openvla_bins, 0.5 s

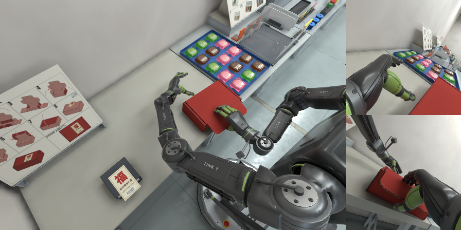R 225 16 855, -46 -17 87, -41 -83 -38, 72, tips 15 2 124, 21 89 126, 4 90 125, -12 91 122, -27 92 108. L 82 -163 930, 78 -9 61, 29 93 -23, 96, tips 16 12 122, 21 -104 125, 4 -106 125, -13 -107 121, -28 -104 102. Base. Camera 1597, 0 -48 -87

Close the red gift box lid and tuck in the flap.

127 119 109 119 137 125 122 128 128 128 128 131 128 128 129 128 128 128 128 128 128 128 127 128 129 128 128 128 255 128 128 128 128 128 128 128 128 128 128 128 128 128 128 128 128 128 128
